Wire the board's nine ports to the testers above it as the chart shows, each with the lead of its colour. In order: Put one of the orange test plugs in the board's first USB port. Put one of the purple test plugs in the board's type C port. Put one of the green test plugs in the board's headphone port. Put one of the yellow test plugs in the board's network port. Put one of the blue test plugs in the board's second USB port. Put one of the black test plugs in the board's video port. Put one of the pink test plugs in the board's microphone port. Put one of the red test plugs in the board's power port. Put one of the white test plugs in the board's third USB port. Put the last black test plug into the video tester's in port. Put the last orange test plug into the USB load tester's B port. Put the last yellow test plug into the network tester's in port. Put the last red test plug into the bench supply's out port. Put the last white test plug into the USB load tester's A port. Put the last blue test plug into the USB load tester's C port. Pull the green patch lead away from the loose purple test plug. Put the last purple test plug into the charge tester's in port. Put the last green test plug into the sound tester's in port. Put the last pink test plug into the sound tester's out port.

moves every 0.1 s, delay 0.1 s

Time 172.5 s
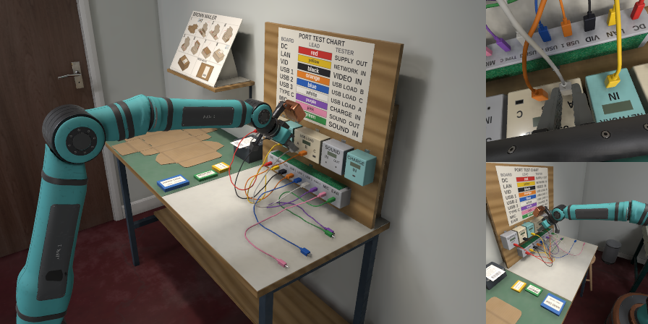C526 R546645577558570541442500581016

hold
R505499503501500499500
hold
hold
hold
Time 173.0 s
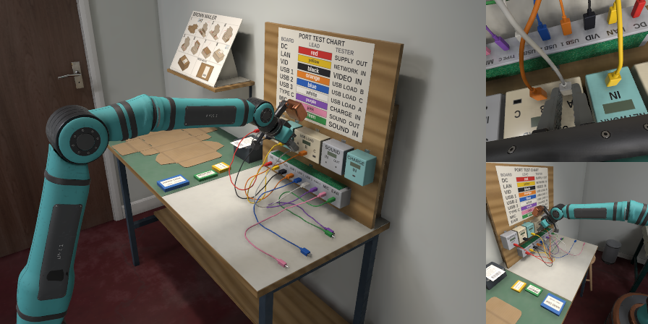C526 R547645578557571541442500581016

R502500501
R500500500
R499500499
R498499498
hold
hold
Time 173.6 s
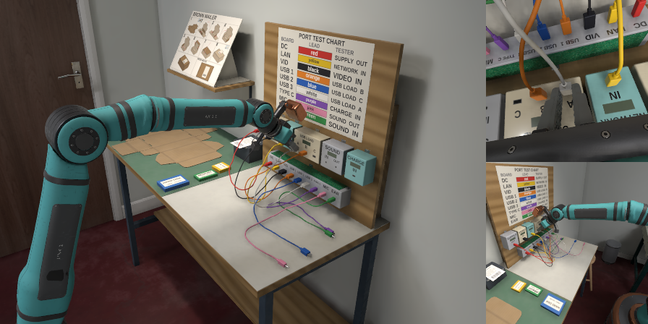C526 R547645578558570542442500581016

hold
R498499499500500500512
hold
hold
hold
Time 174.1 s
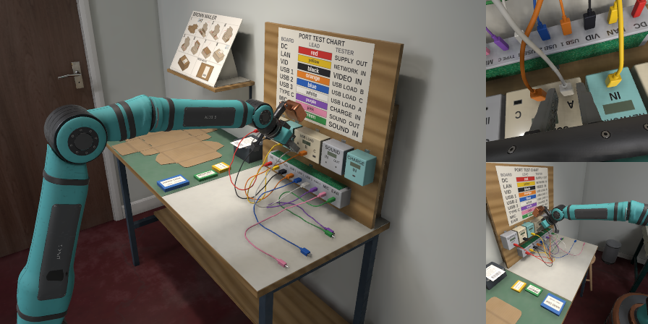C526 R546645577558569542442500581028

R495495496500501500500
R488489490
R479482480500503500500
R471479469500507500500
R470482459500512500500
R473490452500518500500
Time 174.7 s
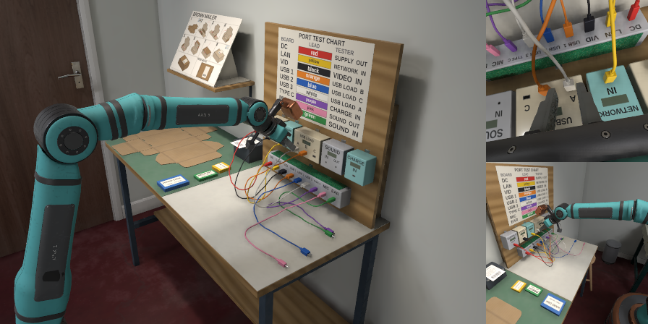C526 R540641571560569540445500584028

R480499448500523500500
R485505447500526500500
R487508448500527500500
R489509448499527499500
R489509448499527499500
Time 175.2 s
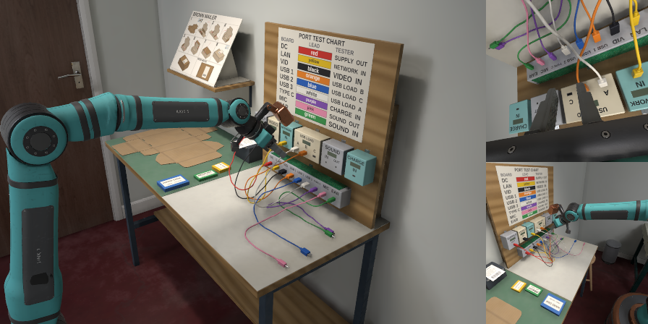C526 R534641553568569522470499595028

R490510449499527499500
R491511450499527500500
R494514452499527500500
R499519455499527500500
R504524458499527500500
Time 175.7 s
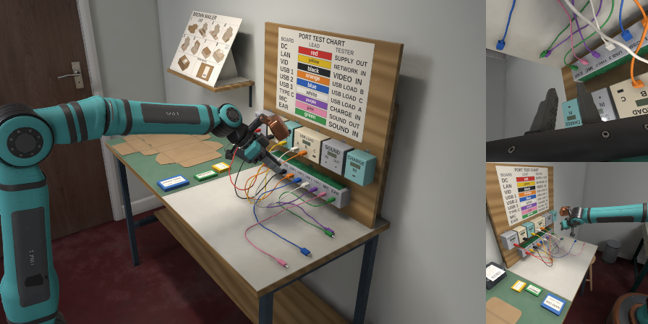C526 R530645533572569497505499600028

R508529461499527500500
R511532463499527500500
R512534463499527499500
R511535463499527499500
R510536463499527500500
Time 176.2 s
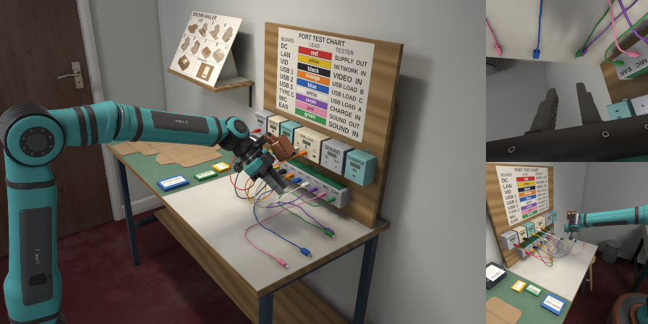C526 R534656518566569471540500591028

R510536463499527500500
R511534465499526500500
R511532468499524500500
R512527475500520500500
R514522483500516500500
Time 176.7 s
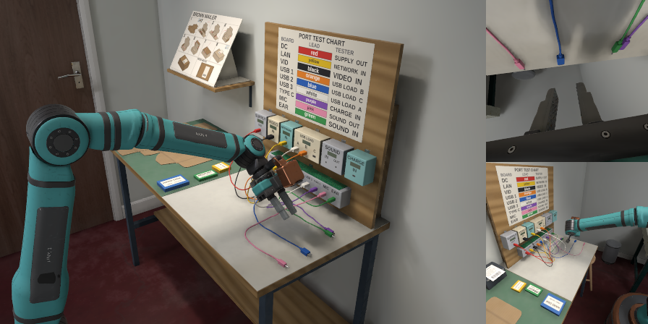C526 R538670504553568450569500572028

R513514491500511500500
R509508496499507500500
hold
hold
hold
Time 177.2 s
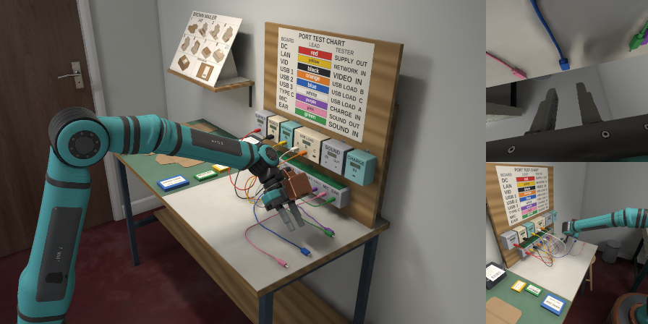C526 R543677500544568442580500560028

R499498500
R500499499
R503505495
R507513489500499500500
R511523484
R512530482
R510530484
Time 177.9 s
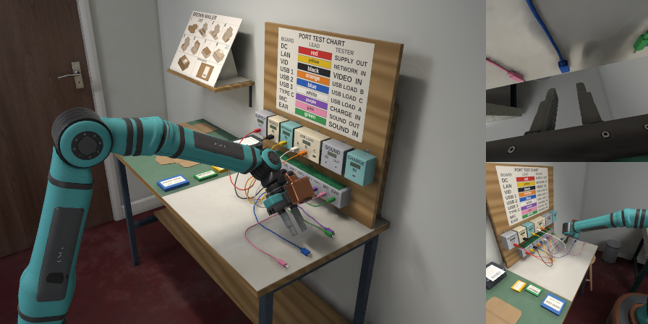C526 R545680497544568442580500560028

R508527488
R504519493
R501512496
R500506499
R499502500
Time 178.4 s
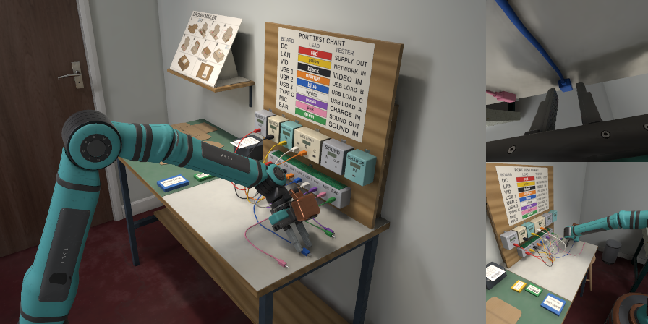C526 R548690493544568442580500561028

hold
R499499500500500500472
hold
hold
hold
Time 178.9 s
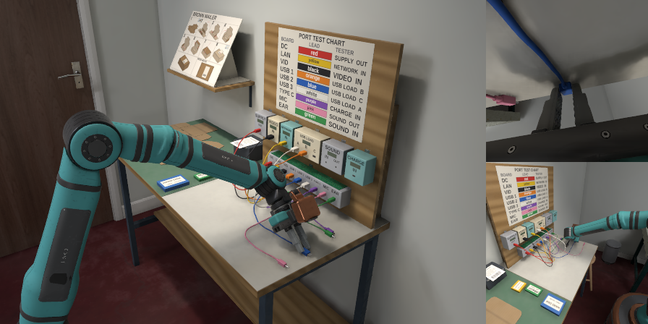C526 R548691493544568442580500561016

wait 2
R498489501500496499500
R496479502500491499500
R494464503501486499500
R492453506501483499500
R492444513500480500500
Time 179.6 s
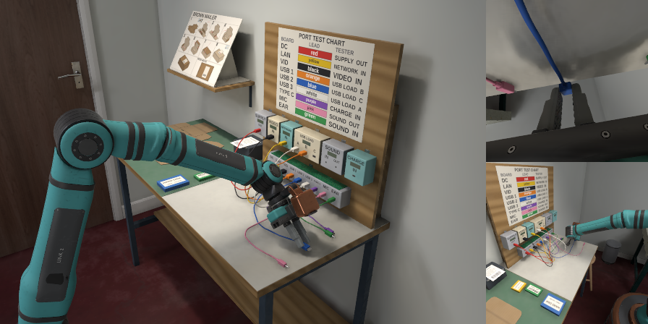C526 R547685493550568446573500568016

R493439520500478500500
R495437528500477499500
R498437533500477499500
R498438536500476499500
R497439536500476499500
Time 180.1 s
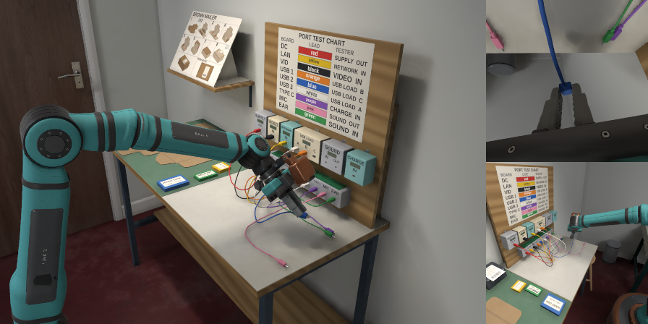C526 R546662502563568463550500586016

R496444537500476499500
R496450537500476499500
R498462539500475499500
R499472540500475499500
R499480540501475499500
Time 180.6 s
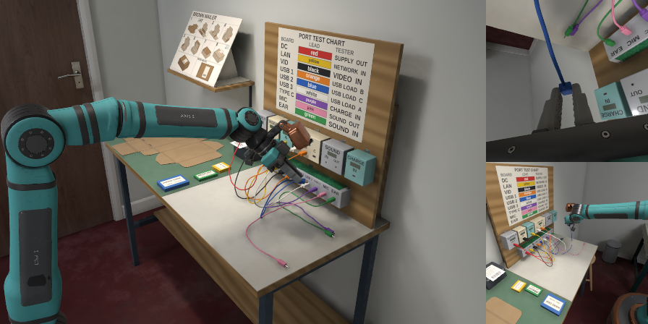C526 R545642517572568485520501598016

R500486541501475499500
R500490541501475500500
R500492542501475500500
R500493542501475500500
R501493541501475499500
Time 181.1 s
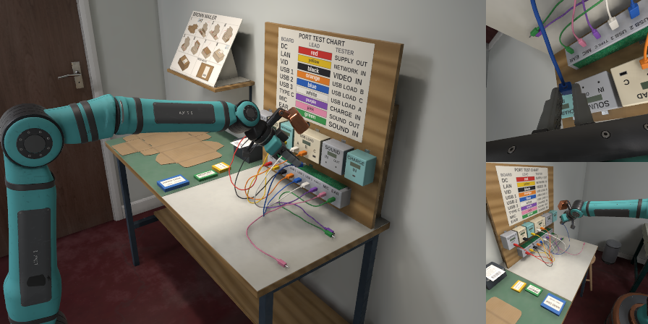C526 R545637534573567510486500599016

R504494541501475499500
R507495540501475499500
R512498537501477500500
R516500532501479500500
R517503526500483500500
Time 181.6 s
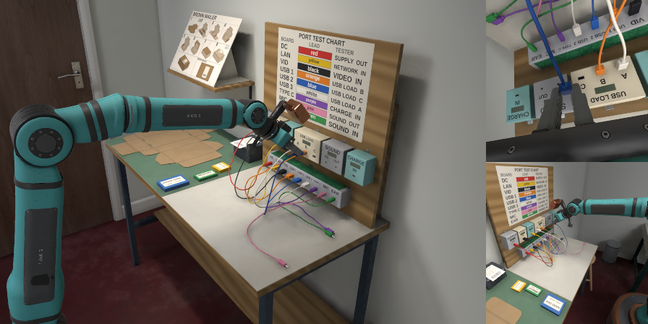C526 R547636549566567534455500589016

R516503519500486500500
R510502512
R505500506
hold
hold
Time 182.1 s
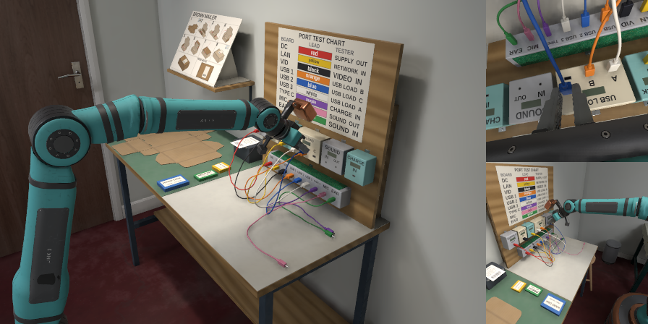C526 R552637556561567543442500581016

hold
R503507502501500500500
R506516504
R509523506
R509523507
R508516506500500499500
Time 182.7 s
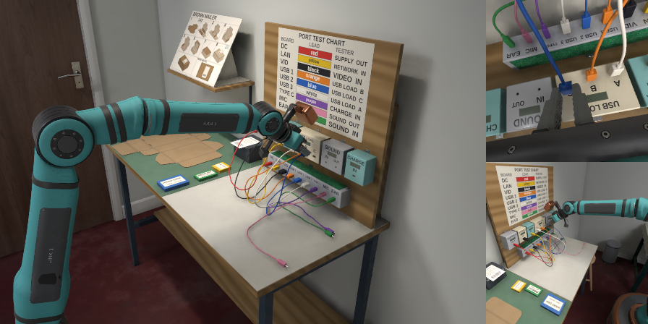C526 R554641557560567544442499581016

R507509505
R506503504
R505499504
R506498505
R507498506
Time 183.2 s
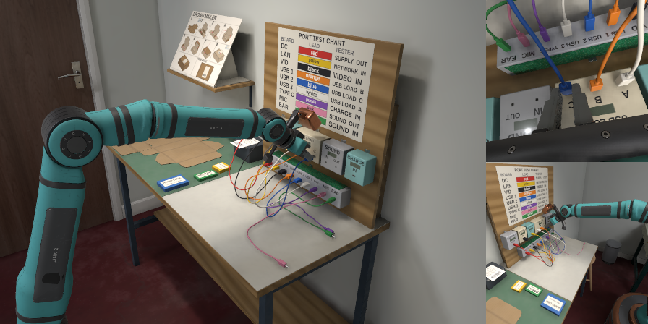C526 R557646559561566544442500581016

R508499506
R509499506
R508499506
hold
hold
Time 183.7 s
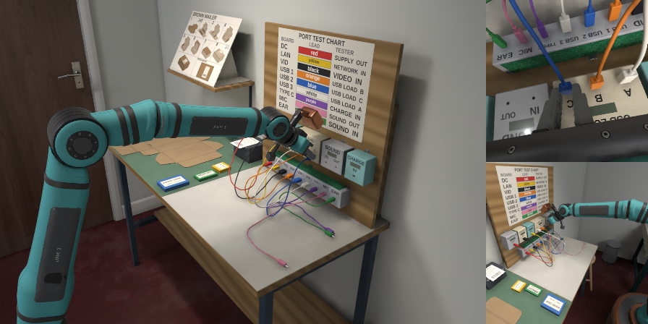C526 R559645561560567543442500581016

hold
R502499501
R500499500
R498499499
R497499498
hold
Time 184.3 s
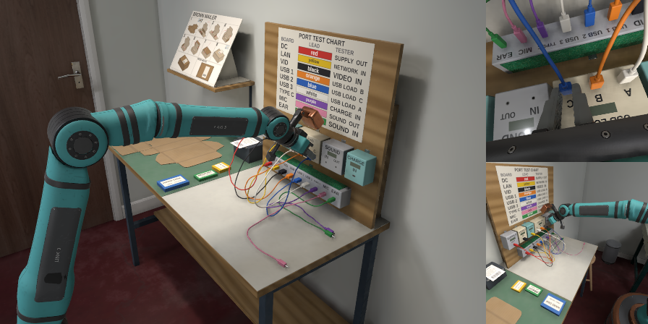C526 R559645561560567543442500581016

hold
hold
R498499499500500501512
hold
hold
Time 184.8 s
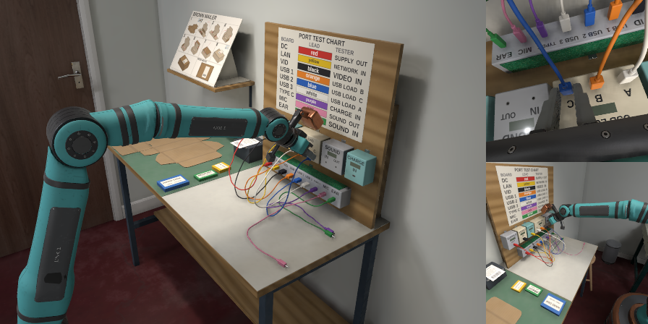C526 R559646561561566544442500581028

hold
R495495497
R488490491500501500500
R478484482499503500500
R469481472499505500500
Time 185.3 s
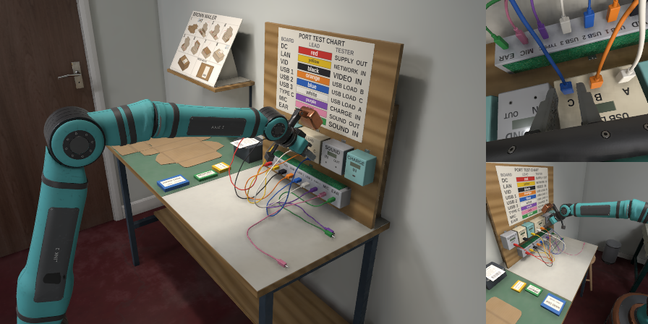C526 R557644559561567544442499582028

R465483463499510501500
R464492456499515502500
R467500452499520503500
R471506451498523503500
R474510451498524504500
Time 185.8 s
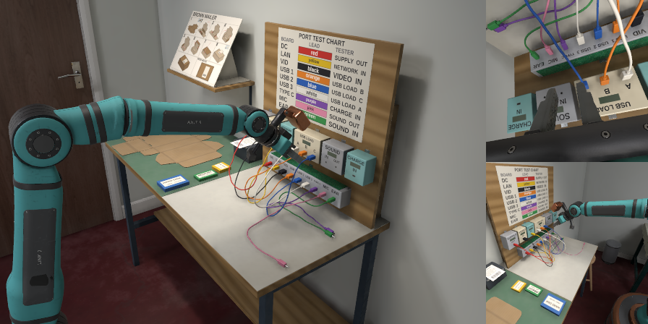C526 R545641544566568532457499590028

R477512452498525504500
R481515455499525504500
R488517459499525503500
R499522467499525504500
R511529475499525504500
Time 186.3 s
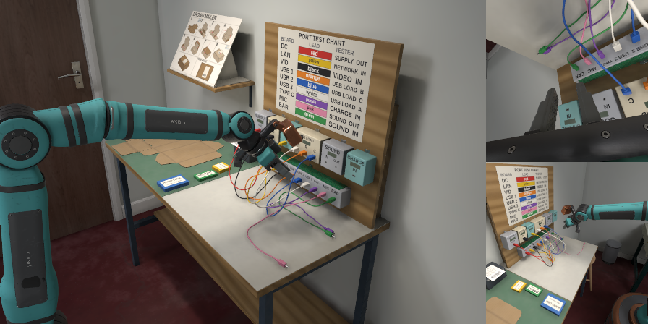C526 R537646526569572509488499599028

R523535484499525504500
R532539490500525504500
R538541494500525504500
R541543496501525504500
R540542497500524503503
